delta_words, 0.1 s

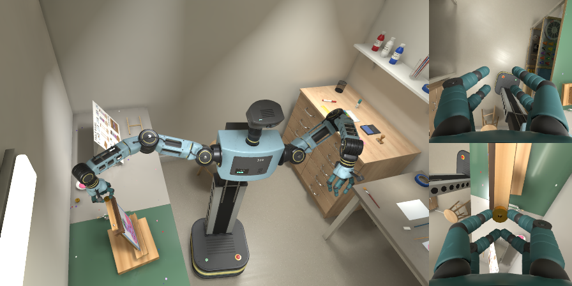R -379 1175 774, 19 96 19, -83 26 -48, 20, tips 19 -19 130, 19 17 131, -19 6 127, -19 -6 127. L 671 978 753, 4 95 -31, -92 -9 -38, 36, tips 19 26 131, 19 -26 131, -19 -26 131, -19 26 131. Base. Camera 1589, 8 70 71, 99 -12 0

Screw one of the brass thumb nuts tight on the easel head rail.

R right 9 up 3 away 3 tipaway 7 cw 27 tipleft 3 close 15t500512496i500482493m500494497r500506497 L right 0 open 1t500500500i500499500m500500500r500500500 B500500500
